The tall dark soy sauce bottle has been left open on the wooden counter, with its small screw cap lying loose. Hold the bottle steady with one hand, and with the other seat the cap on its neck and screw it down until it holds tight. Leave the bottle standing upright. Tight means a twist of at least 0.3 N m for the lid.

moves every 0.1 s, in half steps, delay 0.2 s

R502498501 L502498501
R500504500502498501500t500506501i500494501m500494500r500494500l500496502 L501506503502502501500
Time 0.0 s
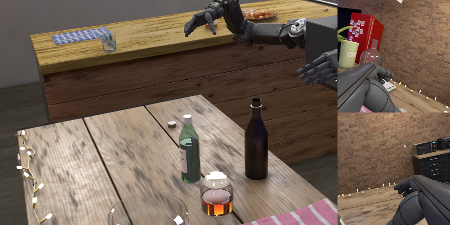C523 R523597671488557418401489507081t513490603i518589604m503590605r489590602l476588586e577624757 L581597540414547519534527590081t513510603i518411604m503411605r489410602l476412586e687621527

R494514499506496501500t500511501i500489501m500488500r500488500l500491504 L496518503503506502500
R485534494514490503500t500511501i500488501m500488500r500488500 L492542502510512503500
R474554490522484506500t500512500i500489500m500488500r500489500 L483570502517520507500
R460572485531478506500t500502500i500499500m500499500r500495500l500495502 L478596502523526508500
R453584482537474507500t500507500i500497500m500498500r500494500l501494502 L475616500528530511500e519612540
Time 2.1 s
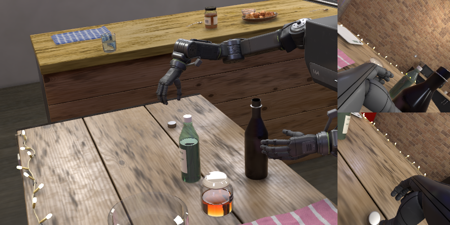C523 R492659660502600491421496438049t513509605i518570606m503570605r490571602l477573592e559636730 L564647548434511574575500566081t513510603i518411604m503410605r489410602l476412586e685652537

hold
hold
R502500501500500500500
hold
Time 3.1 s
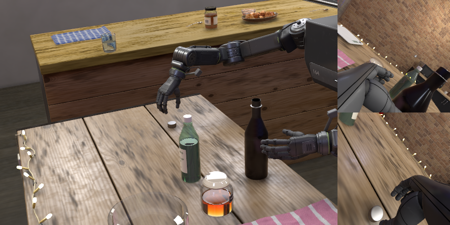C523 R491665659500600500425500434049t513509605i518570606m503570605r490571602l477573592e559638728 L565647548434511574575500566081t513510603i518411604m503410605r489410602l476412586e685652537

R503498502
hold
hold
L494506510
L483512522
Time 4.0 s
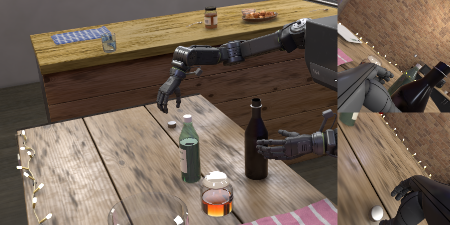C523 R491665660500600500425500434049t513509605i518570606m503570605r490571602l477573592e559637728 L561649552434511574575500566081t513510603i518411604m503410605r489410602l476412586e683651536

L459504548e446566543
L472502537
L485500522
L493500512
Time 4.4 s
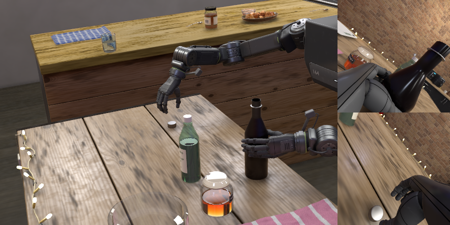C523 R491665660500600500425500434049t513509605i518570606m503570605r490571602l477573592e559637728 L552652562434511575575500566081t513510603i518411604m503410605r489410602l476412586e673662541

hold
Lt500498501i500502501m500503500r500503500l500502501
Lt500495501i500505501m500505500r500505500l500503502
L502500501t500498500r500505500
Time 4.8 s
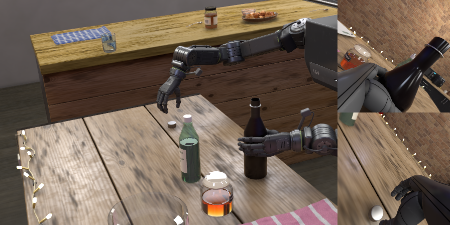C523 R491665660500600500425500434049t513509605i518570606m503570605r490571602l477573592e559637728 L551652564434511574575500566081t513511603i518411604m503411605r489410602l476412586e670665544

Lt500501500i500506501m500505500r500505500
Li500505500m500505500r500505500l500503502
Li500505500m500505500r500505500l500504502
Lt500501500i500504500m500505500r500505500
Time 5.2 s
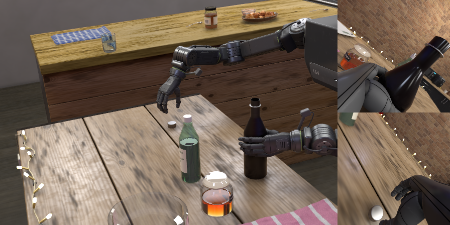C523 R491665660500600500425500434049t513509605i518570606m503570605r490571602l477573592e559637728 L550652564434511574575500566080t513509604i518417606m503416605r490416602l476415587e670665544

Li500504500m500505500r500505500l500503501
Li500504500m500505500r500505500l500503501
Li500504500m500505500r500505500
Li500504500m500505500r500505500l500505502
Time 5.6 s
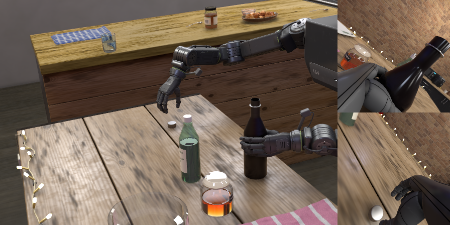C523 R491665660500600500425500434049t513509605i518570606m503570605r490571602l477573592e559637728 L551652564434511574575500566076t513511603i518422606m503422605r490422602l476419589e670665544

Li500504500m500505500r500505500l501510502
Li500504500m500505500r500501500
Li500504500m500505500r500499500l500502500
Li500505500m500505500l500499500
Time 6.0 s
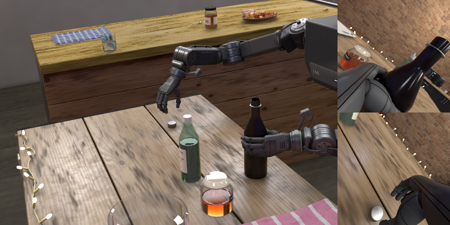C523 R491665660500600500425500434049t513509605i518570606m503570605r490571602l477573592e559637728 L550652564434511574575500566071t513511603i518427605m504428605r490427602l476424591e670665544

Li500505500m499500500
Lt500491503i500503500m500502500r500501500l500502500
Lt500474505i500510499m500506499r500503500l500502501
Lt501458503i500517497m501511498r500505500l500503501
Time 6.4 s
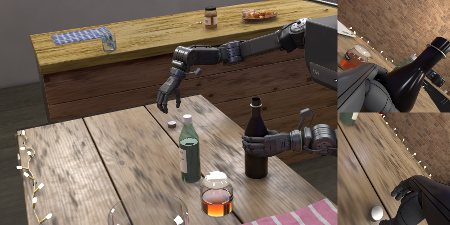C523 R491665660500600500425500434049t513509605i518570606m503570605r490571602l477573592e559637728 L551652564434511574575500566070t513513602i518431605m503431605r490426602l477426591e670665544

Lt501455501i499522496m500513497r500506500l500504501
Lt500459500i499523496m500514496r500506500
Lm500515496r500507500l501505501
Lt498464499
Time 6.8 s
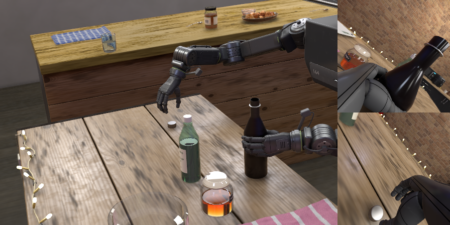C523 R491665660500600500425500434049t513509605i518570606m503570605r490571602l477573592e559637728 L551652564434511574575500566062t514504605i518430605m503430606r489428602l476426592e670665544

Lt497464499
hold
hold
R500510500t500502500r500497500l500497500 Lt496465499l502504501
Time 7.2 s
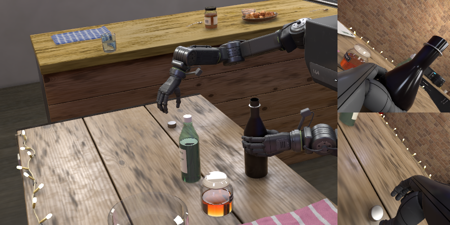C523 R491665660500600500425500434049t513509605i518570606m503570605r490571602l477573592e559637728 L551652564434511574575501566060t515502605i517430605m503430606r489428602l476427592e670665544

R500522500t500506500i500497500m500498500
R499546497t500501500i500500499m500499500r500498500
R497564496t500505500i500497500m500498500 Lt495465499
R499566497t500499500i500499500
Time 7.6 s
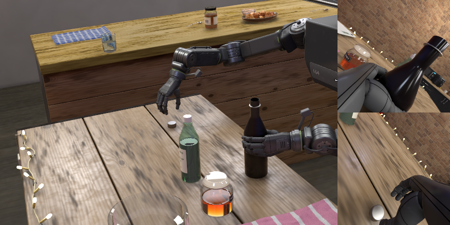C523 R491667660500600500425500434047t513510605i518569606m503570605r490569602l477570592e559638728 L551652564434511574575501566060t514502605i517430605m503430606r489428602l476426592e670665544

R501558498
R502542501
R502532501 Lt495465499
R502518501
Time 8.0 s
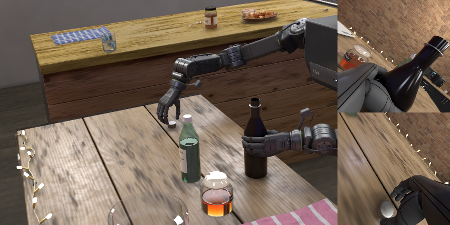C523 R491678659500600500425500434043t513512605i518567605m503568605r490568602l477570592e560642727 L551652564434511574575501566060t513502605i517430605m503430606r489428602l476426592e670665544

hold
hold
Rt500503500i500497500m500497500r500497500l499498500
Rt500505500i500495500m500495500r500495500l499496500
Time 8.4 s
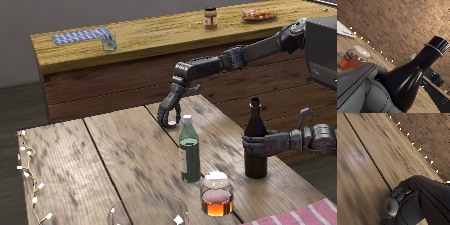C523 R491681659500600500425500434044t513511605i518567605m503568605r490568602l477570592e561643727 L551652564434511574575501566060t513503605i517430605m503430606r489428602l476426592e670665544

Ri500495500m500495500r500495500 Lt495466499
Rt500504500i500495500m500495500r500495500l500496500
Rt500504500i500495500m500495500r500495500l500496500
Rt500504500i500495500m500495500r500495500l500496500
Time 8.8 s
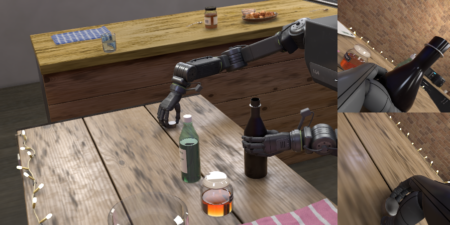C523 R491681659500600500425500434036t513515605i517563605m503564605r490564602l477566592e561643727 L551652564434511574575501566060t512503605i517431605m503430606r489428602l477426592e670665544

Rt500504500i500495500m500495500r500495500l500496500
Rt500499500i500499500m500494500r500495500l500495500
Rt500504499i500498499m500499499r500494500l500493500
Rt501509498i500496499m500499499r500496500
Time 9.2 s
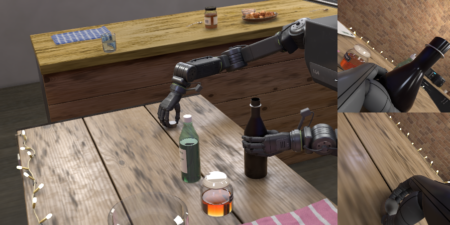C523 R491681659500600500425500434029t513517605i518559606m503558606r490558602l477561592e561643727 L551652564434511574575501566060t511503605i517431605m503431606r489428603l477426592e670665544

Rt501515497i500494499
Ri500493499m500497499
Ri500492498m500496499e496494500
Rm500495499r500499500l500499500e492476507
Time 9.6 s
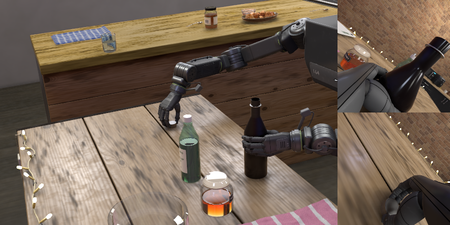C523 R491681659500600500425500434028t513519604i518559606m503559605r490553602l476555592e561643727 L551652564434511574575501566060t511503605i517431605m503431606r489428603l477426592e670665544

Re487458511
Re486448513 Lt497466500i500522496l500505501
Re483444509
Re484442507
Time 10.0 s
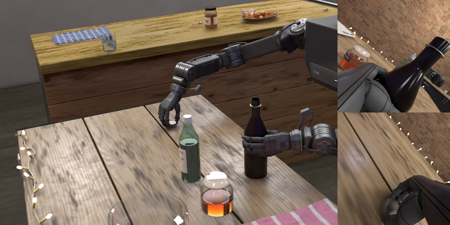C523 R491681659500600500425500434027t513519604i518558605m503559606r490552602l476554592e560640728 L551652564434511574575501566060t511503605i517431605m503431606r489428603l477426592e670666544

Re485440506
R502490501500498500500
R503476499500494500500
R509452489500486500500e494472499 Lt498466500m501514497l501505501
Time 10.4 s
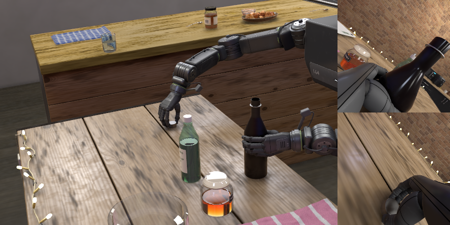C523 R491681659500600500425500434027t513519604i518558605m503558606r490552602l476554592e558631730 L551652564434511574575501566060t511504605i517431605m503431606r489428603l476426592e670665544

R520430472500478500500e491466495
R532412451500470500500
R544404433500466500500
R552402419500462500500
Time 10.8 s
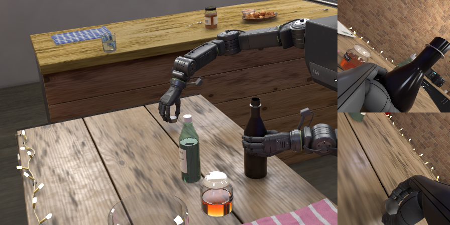C523 R492673657500600500430500428027t513519604i518558605m503559606r490552602l476554592e557626731 L550652564434511574575500566060t511503605i517431605m503431606r489429603l476426592e670666544

R557406411500462500500
R561410408501462498500 Lt499467500
R562416406501462498500
R563418405498462499500e478462437
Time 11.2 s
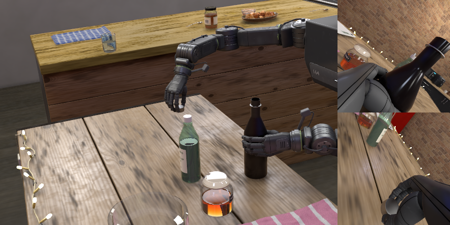C523 R500658644500600500447500415027t513519604i518558605m503558606r490552602l476554592e554620726 L551652564434511574575500566060t511503605i517431605m503431606r489429603l477426592e670666544

R564422403498462499500e479460431
R567424402498462499500e481460423
R568426400500462500500e486466419
R568430400500462500500e488468411
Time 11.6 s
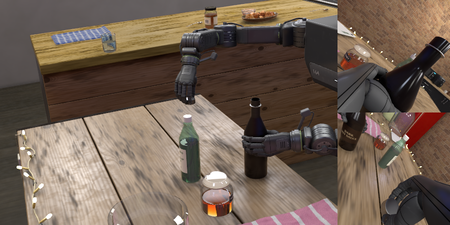C523 R509646630500600500463500407027t513519604i518558605m503558606r490552602l476554592e551615717 L551652564434511574575500566060t512503605i517431605m503431606r489429603l477427592e670666544

R567432398500462500500e495468408
R568434396498462499500e499466401
R568438396498462499500e506454400
R571440395500462500500e513452395
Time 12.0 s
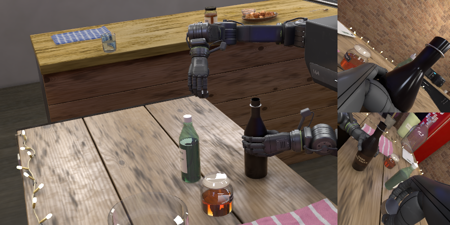C523 R520635614500600500484500401027t513519604i518558605m503558606r490552602l476554592e549609703 L551652564434511574575500566060t512503605i517431605m503431606r489429603l477427592e670666544

R571442395500462500500e522442391
R572446393500462500500e533440388
R572450393497462501500e541446386
R573456392497462501500e554454376 L501504503
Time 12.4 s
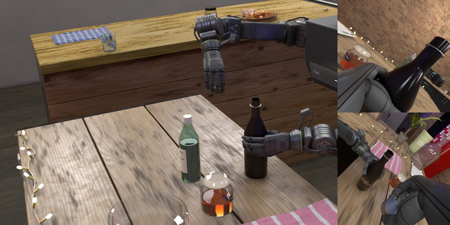C523 R531625596501600501506501400027t513519604i518558605m503558606r490552602l476554592e550601686 L551652564434511574575500566060t512503605i517431605m503431606r489429603l477427592e670666544

R573462390497462501500e570458367 L501508503
R573474392500464500500e590466360 L501510503
R567484398499466502500e608484350 L502510501
R554496416499476502500
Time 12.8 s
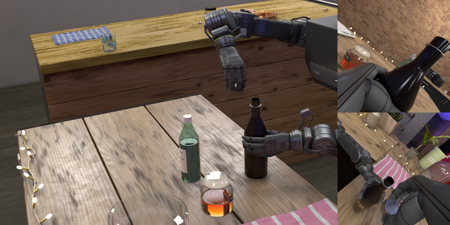C523 R544617576501600500531500405027t513519604i518558605m503558606r490552602l476554592e559592666 L551652564434511574575501566060t513503605i518431605m504431606r489429603l477427592e670666544

R541504440497486501500
R523508467
R510504487
hold
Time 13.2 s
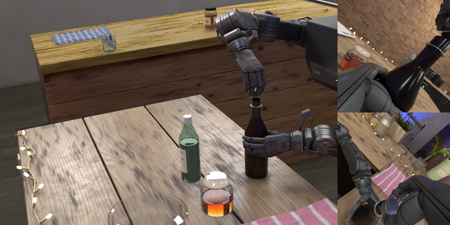C523 R553616562500600500543500410027t513519604i518558605m503558606r490552602l476554592e575591645 L551653563434511574575501566060t515503605i518431605m504431606r490429603l477427592e670666544

hold
hold
hold
hold
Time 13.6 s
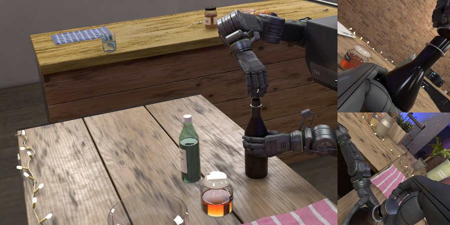C523 R554616561500600500543500410027t513519604i518558605m503558606r490552602l476554592e579592641 L551653563434511574575501566060t515503605i518431605m504431606r490429603l478427592e670666544

hold
R498502503i499492498m501495498
hold
R498502503 Lt494467500m500513497r501506499l499505501
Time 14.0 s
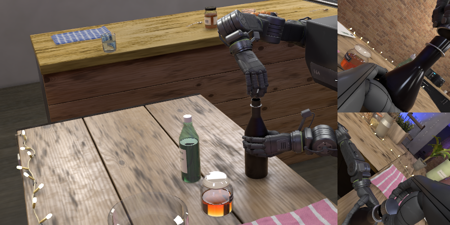C523 R554616561500600500543500410027t513519604i518558605m503558606r490552602l476554592e579592641 L551653563434511574575501566060t515503605i518431605m504431606r490429603l478427592e670666544

hold
hold
R502508505
R503516506e466494531
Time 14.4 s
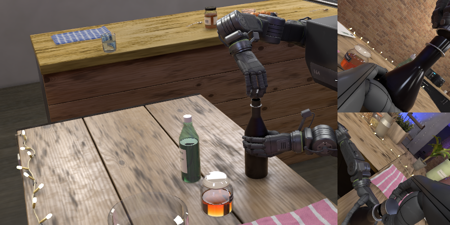C523 R553617561500600500543500410027t513519605i518558605m504558605r490552602l476554592e579592641 L551653563434511574575501566060t515504605i518431605m504431606r491429602l477427592e670666544

R502516508
R501512507
R503506504
hold
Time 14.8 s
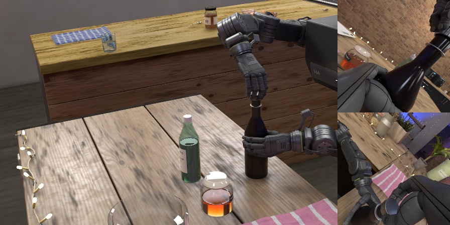C523 R553619561500600500543500410027t513519605i518558605m504558605r490552602l476554592e575591645 L551653563434511574575501566060t515504605i518431605m504431606r491429602l477427592e670665544

R503502502
hold
R502502505
R499502506
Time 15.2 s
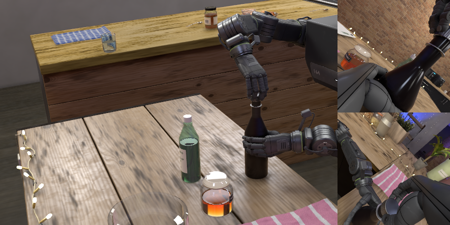C523 R554619561500600500543500410027t513519605i518558605m504558605r490552602l476554592e574591646 L551653563434511574575501566060t515504605i518431605m504431606r491429602l477427592e670665544

R498502503 Lt493466500i499521497
R497502501
hold
R501502498
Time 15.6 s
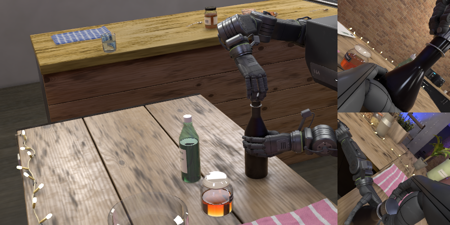C523 R554620562500600500543500410027t513519605i518558605m504558605r490552602l476554592e573591647 L551653564434511574575501566060t514504605i518431605m504431606r491429602l477427592e670665544

R502502501
R501502503
R500502504
hold
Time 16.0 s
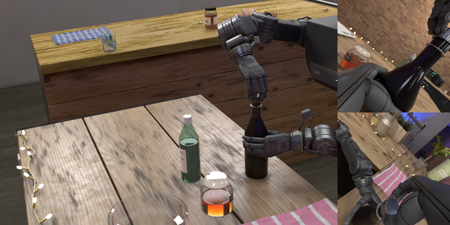C523 R554620561500600500543500410027t513519605i518558605m504558605r490552602l476554592e573591646 L551653563434511574575501566061t514504605i518432606m504431606r491429602l477427592e670665544

hold
hold
R501504503t502513497
R501508503t502514497
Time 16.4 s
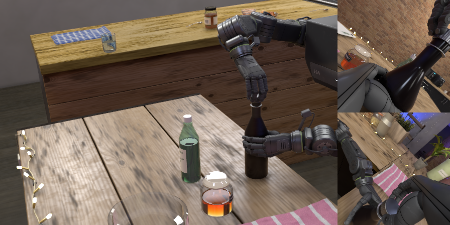C523 R554620562500600500543500410027t513519605i518558605m504558605r490552602l476554592e573591646 L551653563434511574575501566061t514504605i518432606m504431606r491429602l477427592e670665544

R501514503
R501514503500504500500t501514497
R501512503500524500500
R500508504500550500500e462486552
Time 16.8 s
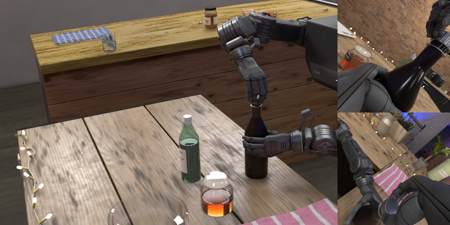C523 R554622562500600500543500410027t514519605i518558605m504558605r490552602l476554592e572592647 L551653563434511574575501566061t514504605i518432606m504431606r491429602l477427592e670665544

R498506503500576500500e461476561
R498506503500594500500e470476554
R499506502500602500500e483478539
R499506502497606501500e492484518
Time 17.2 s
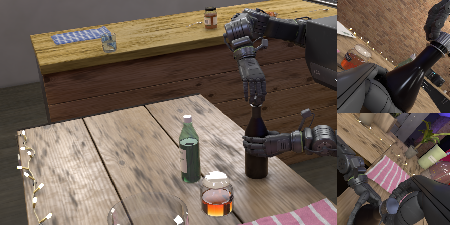C523 R554622562500600501516501401027t513519604i518559605m504558605r490552602l476554592e567590654 L551653564434511574575501566061t514504605i518432606m504431606r491429602l477427592e670666544

R499504502497608501500e504490497
R497504501497608501500
R497504501499608502500
R497504501499608502500
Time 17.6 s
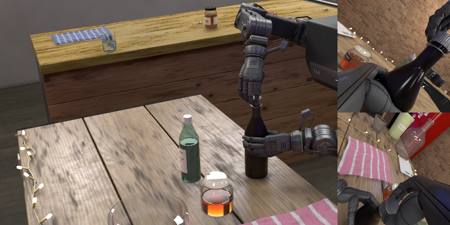C523 R554622562501600500459501409027t513520604i518559605m504559605r490552602l476554592e566586658 L551653564434511574575501566061t514504605i518432606m504431606r491429602l477427592e670665544

R499504502499600502500
R498504503499588502500 Lt495465500i499520497m500512497r500505500l500504501
R498504503499560502500
R498504503502534501500
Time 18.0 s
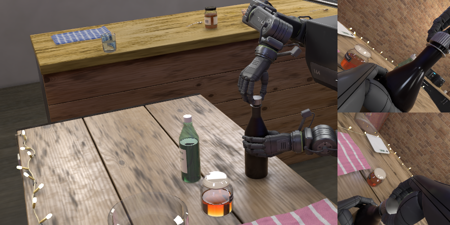C523 R554622562501600500415500447027t514519604i518559605m504558605r490552602l476554592e572582652 L551653563434511574575501566061t514504605i518432606m504431606r491429602l477427592e670665544

hold
Rt499513497i499491498
hold
hold
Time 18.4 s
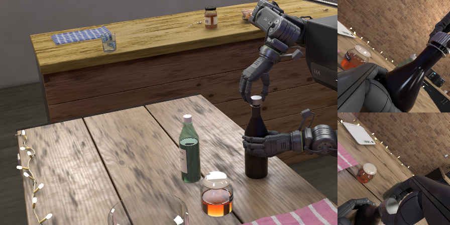C523 R554622562500600500406500465027t514519604i518559605m504558605r490552602l476554592e577582647 L551653564434511574575501566060t514504605i519432606m504431606r491429602l478427592e670666544

Rt500507498i500496499m500497499
Rt501500500i501500500m500499500
Rt500499500i500501500m500501500r500501500l500501500
Rt500499500i500502500m500502500r500502500l500502500
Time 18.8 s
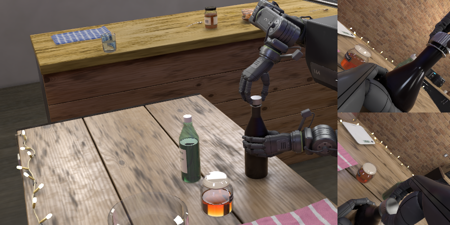C523 R554622562500600500406500465027t514519604i518559605m504558605r490552602l476554592e577582647 L551653564434511574575501566060t514504605i519432606m504431606r491429602l478427592e670666544

Rt500498500i500502500m500503500r500503500l500503500
R499502502t500498500i500503500m500503500r500504500l500504500
Rt499493500i500506500m500506500r500510500l500510500
Rt499495500r500510500l500512500
